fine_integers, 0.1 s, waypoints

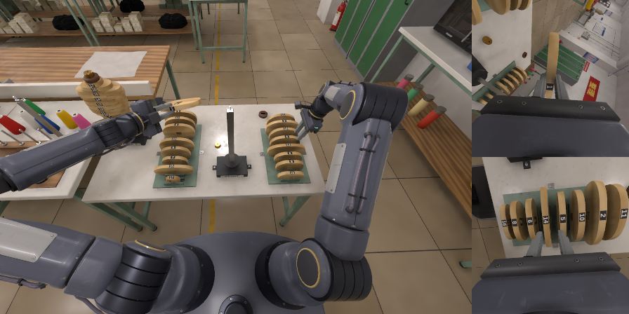R 585 -301 158, 0 26 -97, 100 0 0, 31. L 574 222 329, 78 -54 -30, 45 16 88, 17. Base. Camera 45 -2 788, 56 -2 -83, -3 -100 0
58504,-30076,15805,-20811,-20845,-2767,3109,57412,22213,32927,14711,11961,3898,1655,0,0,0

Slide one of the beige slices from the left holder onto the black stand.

58504,-30112,15798,-20814,-20847,-2775,3109,55905,20155,35316,14528,11575,4653,45,-76,59,-8
